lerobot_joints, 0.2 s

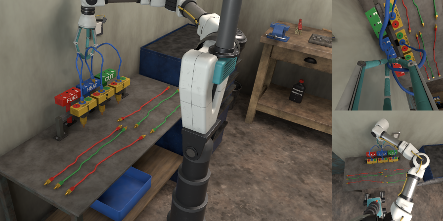R joints 104 36 -101 84 99 -83 -77, 686 -206 310, 8 4 -100, -56 83 -1, 4, tips 0 -6 201, 6 4 201, -10 4 201. Torso joints 445. Base. Camera -290 876 929, 38 -76 -53, -87 -49 8
{"j1.pos": 104.1, "j2.pos": 36.2, "j3.pos": -101.4, "j4.pos": 84.2, "j5.pos": 99.3, "j6.pos": -83.3, "j7.pos": -77.2, "grip.pos": 2, "thumb_x.pos": 0.0, "thumb_y.pos": -6.4, "thumb_z.pos": 200.6, "index_x.pos": 6.0, "index_y.pos": 4.4, "index_z.pos": 200.8, "middle_x.pos": -9.9, "middle_y.pos": 4.3, "middle_z.pos": 201.3, "t1.pos": 445.4, "forward.pos": 0.0, "left.pos": 0.0, "turn_left.pos": 0.0}

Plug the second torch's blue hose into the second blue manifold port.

{"j1.pos": 105.0, "j2.pos": 36.9, "j3.pos": -101.4, "j4.pos": 85.8, "j5.pos": 98.3, "j6.pos": -83.0, "j7.pos": -74.8, "grip.pos": 17, "thumb_x.pos": 0.0, "thumb_y.pos": 17.6, "thumb_z.pos": 190.8, "index_x.pos": -21.7, "index_y.pos": -12.2, "index_z.pos": 185.9, "middle_x.pos": 20.0, "middle_y.pos": -11.4, "middle_z.pos": 186.4, "t1.pos": 445.4, "forward.pos": -0.1, "left.pos": 0.1, "turn_left.pos": 0.0}
